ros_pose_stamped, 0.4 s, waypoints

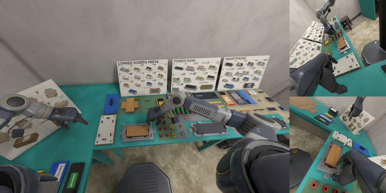R 370 -81 97, -14 0 -99, 14 99 -2, 16, tips 15 25 124, 15 68 125, 6 44 74, -10 40 66, -22 40 59. L 364 341 170, 0 -1 -100, -18 98 -1, 54, tips 15 0 124, 15 -94 125, 6 -44 74, -10 -40 66, -21 -40 59. Base. Camera 110 -6 666, 65 -6 -76, -8 -100 0
right_pose: {position: {x: 0.3700, y: -0.0814, z: 0.0967}, orientation: {x: -0.069, y: -0.995, z: 0.006, w: 0.067}}
right_gripper: {position: 0.0161}
right_thumb: {thumb_x: 0.0153, thumb_y: 0.0249, thumb_z: 0.1241}
right_index: {index_x: 0.0152, index_y: 0.0684, index_z: 0.1250}
right_middle: {middle_x: 0.0062, middle_y: 0.0436, middle_z: 0.0743}
right_ring: {ring_x: -0.0099, ring_y: 0.0404, ring_z: 0.0659}
right_little: {little_x: -0.0217, little_y: 0.0396, little_z: 0.0591}
left_pose: {position: {x: 0.3639, y: 0.3410, z: 0.1701}, orientation: {x: 0.088, y: -0.996, z: 0.003, w: 0.000}}
left_gripper: {position: 0.0542}
left_thumb: {thumb_x: 0.0152, thumb_y: 0.0003, thumb_z: 0.1245}
left_index: {index_x: 0.0154, index_y: -0.0940, index_z: 0.1254}
left_middle: {middle_x: 0.0062, middle_y: -0.0437, middle_z: 0.0742}
left_ring: {ring_x: -0.0099, ring_y: -0.0401, ring_z: 0.0661}
left_little: {little_x: -0.0211, little_y: -0.0396, little_z: 0.0593}
base: {forward: 0.0000, left: 0.0000, turn_left: 0.000}

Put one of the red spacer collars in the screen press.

right_pose: {position: {x: 0.3709, y: -0.1252, z: 0.0912}, orientation: {x: 0.114, y: -0.990, z: 0.011, w: 0.083}}
right_thumb: {thumb_x: 0.0154, thumb_y: 0.0248, thumb_z: 0.1241}
right_index: {index_x: 0.0150, index_y: 0.0687, index_z: 0.1250}
right_middle: {middle_x: 0.0061, middle_y: 0.0435, middle_z: 0.0747}
right_ring: {ring_x: -0.0099, ring_y: 0.0402, ring_z: 0.0656}
right_little: {little_x: -0.0215, little_y: 0.0396, little_z: 0.0591}
left_pose: {position: {x: 0.3640, y: 0.3412, z: 0.1701}, orientation: {x: 0.088, y: -0.996, z: 0.003, w: 0.000}}
left_gripper: {position: 0.0544}
left_index: {index_x: 0.0154, index_y: -0.0942, index_z: 0.1254}
left_middle: {middle_x: 0.0062, middle_y: -0.0438, middle_z: 0.0736}
left_ring: {ring_x: -0.0099, ring_y: -0.0400, ring_z: 0.0655}
left_little: {little_x: -0.0208, little_y: -0.0396, little_z: 0.0594}
base: {forward: 0.0001, left: 0.0000, turn_left: 0.000}
